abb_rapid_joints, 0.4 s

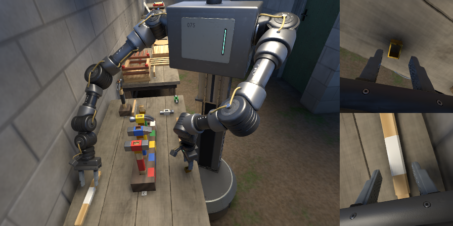R joints 53 37 -91 53 -24 -2 -105, 640 -361 58, 46 22 -86, 43 -90 0, 54. L joints 64 -5 -124 87 -57 -24 -41, 336 13 52, 0 0 -100, -69 -73 -1, 46. Torso joints 874. Base. Camera 891 236 818, -70 -39 -59, -46 89 -5
T_ROB_R: MoveAbsJ [53.2,36.9,-91.3,53.3,-23.7,-1.9,-104.6], vmax, fine, tool0;
T_ROB_R: g_MoveTo 53.8;
T_ROB_L: MoveAbsJ [64.3,-4.8,-124.5,87.4,-57.0,-24.4,-40.6], vmax, fine, tool0;
T_ROB_L: g_MoveTo 46.3;
Set_torso [873.5];
Set_base [0.0,0.0,0.0];

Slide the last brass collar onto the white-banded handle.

T_ROB_R: MoveAbsJ [51.3,31.6,-92.3,42.6,-21.7,2.9,-106.5], vmax, fine, tool0;
T_ROB_L: MoveAbsJ [64.3,-4.7,-124.5,87.4,-57.0,-24.4,-40.5], vmax, fine, tool0;
Set_base [0.2,0.0,0.0];
